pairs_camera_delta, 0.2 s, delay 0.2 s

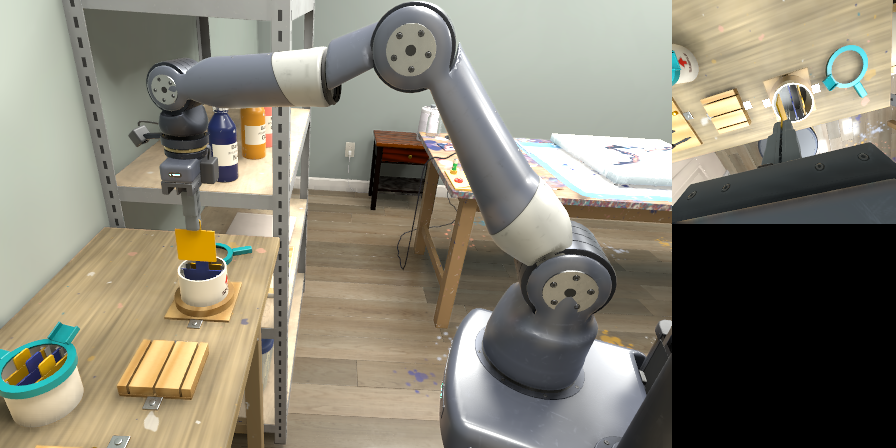R -241 -4 724, -6 88 47, 1 -47 88, 1. Camera 536, 6 -88 -47

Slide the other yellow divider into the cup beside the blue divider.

position x=-1 y=+12 z=+5 rotation rx=+0.1 ry=+0.2 rz=+0.1 grip=-1
